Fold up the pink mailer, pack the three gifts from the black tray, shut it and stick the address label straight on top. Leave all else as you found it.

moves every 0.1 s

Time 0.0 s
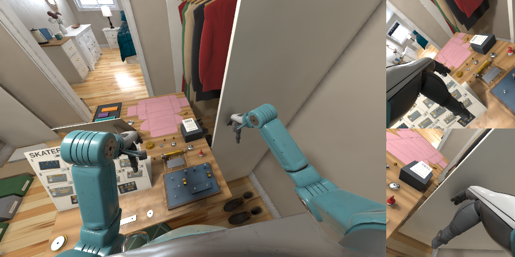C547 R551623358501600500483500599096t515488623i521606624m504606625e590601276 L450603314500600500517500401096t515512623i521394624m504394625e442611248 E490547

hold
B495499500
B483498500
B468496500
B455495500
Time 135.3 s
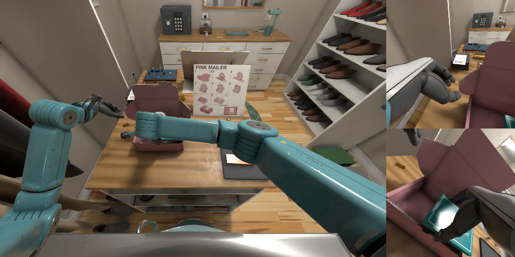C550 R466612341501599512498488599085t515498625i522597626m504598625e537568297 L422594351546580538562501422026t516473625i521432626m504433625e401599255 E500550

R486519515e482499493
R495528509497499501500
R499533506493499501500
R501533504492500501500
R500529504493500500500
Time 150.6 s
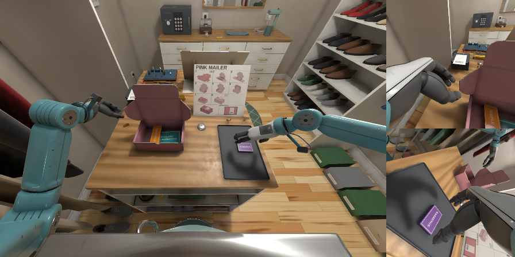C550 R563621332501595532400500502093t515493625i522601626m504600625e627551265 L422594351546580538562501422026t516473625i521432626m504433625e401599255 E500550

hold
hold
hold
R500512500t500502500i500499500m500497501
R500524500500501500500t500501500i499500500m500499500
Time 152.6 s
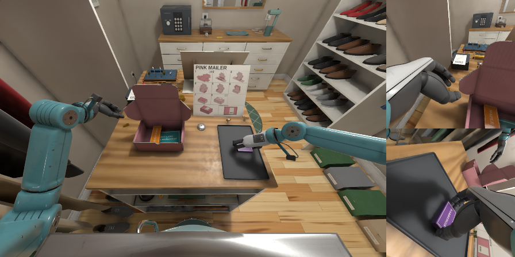C550 R563634333501595533400500504065t515506625i521586625m504586625e624556268 L422594351546580538562501422026t516473625i521432626m504433625e401599255 E500550

R500498500t501517500i500489500m500493500
R500489500t501517499
R499480499t501516499
R499474498m500493499
R499475499
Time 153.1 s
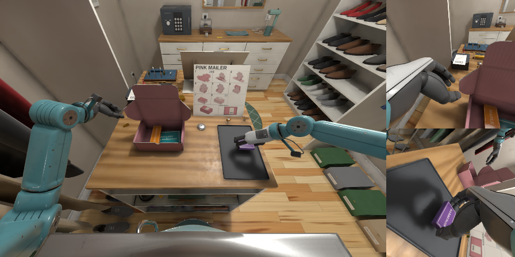C550 R563625332501594533400500504064t515506625i521585625m504586625e626553266 L422594351546580538562501422026t516473625i521432626m504433625e401600255 E500550

R499484500
hold
hold
hold
R489489497
R475478494
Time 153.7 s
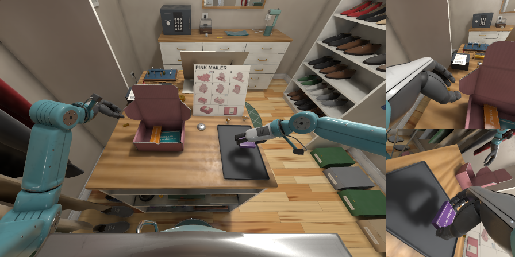C550 R561621332501595532400500504064t515506625i521585625m504585625e626552266 L422594351546580538562501422026t516473625i521432626m504433625e401599255 E500550

R462476495e493491516
R455482498500499500500e486494525
R450489501
R448494502
R447496503
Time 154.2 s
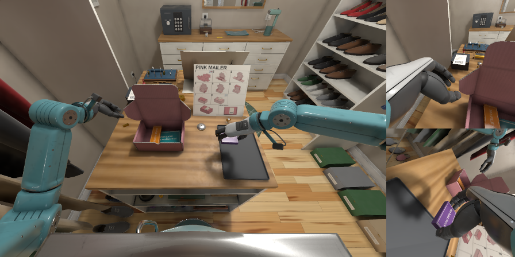C550 R537613331501595533400500503064t515506625i521585625m504585625e618550279 L422594351546580538562501422026t516473625i521432626m504433625e401599255 E500550

R447496503500499501500
R447496503
R448497503e461503530
R448498504500499500500
R448499505
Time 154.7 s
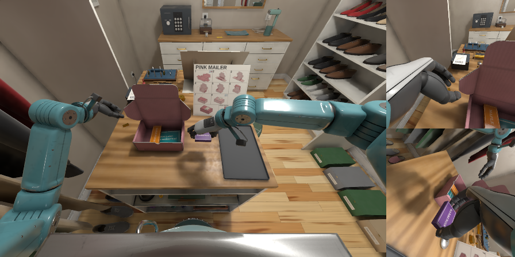C550 R509611333501595532400500501064t515506625i521585625m504585625e598552296 L422594351546580538562501422026t516473625i521432626m504433625e401599256 E500550

R447499506
R448500507
R450502512
R453504518
R459505523
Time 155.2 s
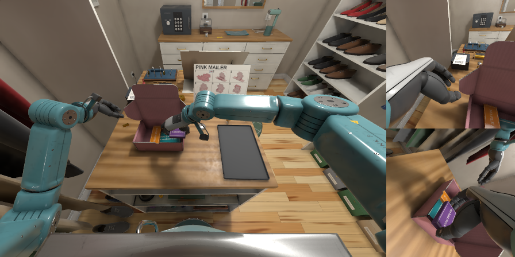C550 R481612339501595532400500501064t515506625i521585625m504585625e572555304 L422594351546580538562501422026t516473625i521432626m504433625e401599256 E500550

R467507524e459501503
R482518518
R495529510
R501534505
R501530503
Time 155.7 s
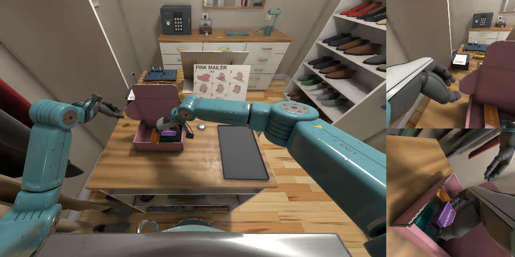C550 R472623347500595532400500501064t515506625i521585625m504585625e559561304 L422594351546580538562501422026t516473625i521432626m504433625e401599255 E500550

R501524502
R500517501t500513500i499492500m500495500
R500509500t500504500i500497500m500498500
Rt500499500i500501500m500501500
Rt500499500i500501500m500501500
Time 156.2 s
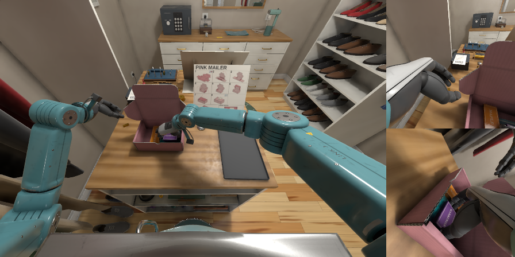C550 R472631347500595532400500501067t515504624i521586625m504586625e557566302 L422594351546580538562501422026t516473625i521432626m504433625e401599255 E500550

Rt500499500i500502500m500502500
Rt500498500i500502500m500503500
Rt500495500i500507500m500507500
Ri500506500
Rt500498500
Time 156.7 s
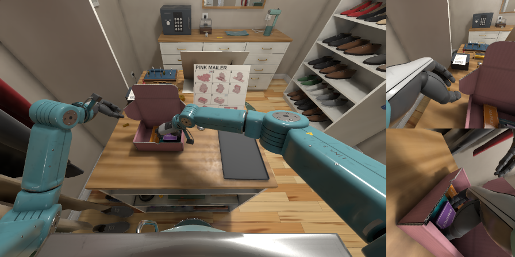C550 R472631347500595532400500501078t515500625i521592626m504592626e557566302 L422594351546580538562501422026t516473625i521432626m504433625e401599255 E500550

hold
hold
hold
R500490500
R500479500t500502500i500498500m500498500
R500466498t500505500i500496500m500495500e508479507
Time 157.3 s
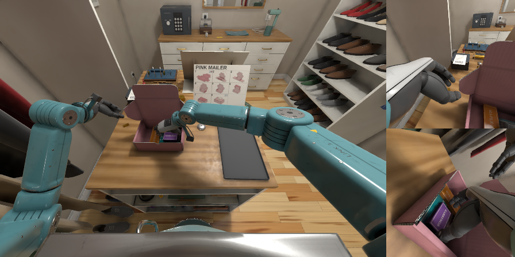C550 R472624347500595533400500501077t515500624i521593626m504593625e558563303 L422594351546580538562501422026t516473625i521432626m504433625e401599255 E500550

R500460495500501500500t500507500i500493500m500493500
R501464492499507501500t500511500i500489500m500489500
R500473489498514503500t500511500i500489500m500488500
R499477490498517504500t500511500i500489500m500488500
R497477492498517505500t500510500i500488500m500488500
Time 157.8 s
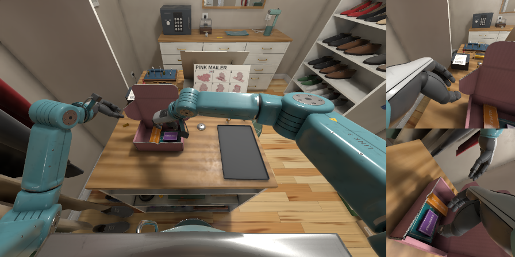C550 R472609343502595531402496518051t516513625i521579626m504579626e563555306 L422594351546580538562501422026t516473625i521432626m504433625e401599255 E500550

R497477494498518505500t500510500i500488500m500489500
R497477495498518504500t500510500i500494500m500494500
R496476497498518504500t500499500m500499500
R495476499499518504500t500504499i500495499m500497499e491491502
R494476500499518504500t500501500i500498500m500498500e489490502
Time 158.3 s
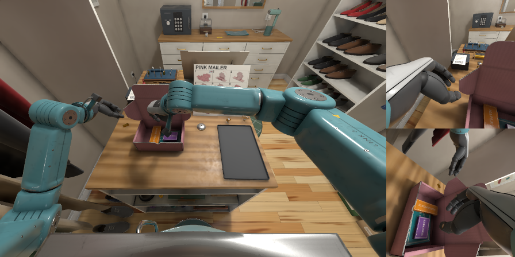C550 R470595341504596527415489552030t516523624i521567625m504568625e562552306 L422594351546580538562501422026t516473625i521432626m504433625e401599255 E500550

R494476500498518505500t500504499i500498499m500498499e488491501 L500500499500501500500t500496500i500504500m500503500
R495476500498518505500t500509498i500495499m500497499 L498502491503506502500t500497500i500502500m500501500
R495476500498517504500t500501500i500499500m500499500 L497504482506512504500t500491498i500506499m500503499
R494477499498517504500t500504500i500497500m500498500 L500508479507515505500t499499500i500502500m500501500
R494476500499518504500t499497501i500504501m500502501 L505510482507516505500t500493498i500505498m500503499
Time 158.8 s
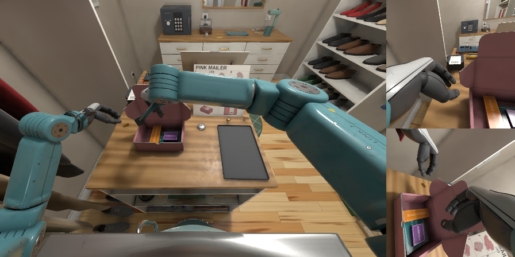C550 R467582341503598522438485577022t516528624i521564625m504566625e555547307 L422597344548580536547511412017t515468624i521437625m504435625e397600246 E500550

R495476500499518504500e483480500 L512513488507516505500t500501500i500501500m500501500
R495477501498517504500e483473499 L516515494507515505500t500497499i500502499
R496478505498517504500i500501500e483472498 L517516498508515505500t501493498i500505499m500502499
R496479509498518504500e482474496 L517516499508515505500t500502501i500499501m500501501
R496483514498518504500e483476495 L517517500507516505500t500500501i500500501m500501500
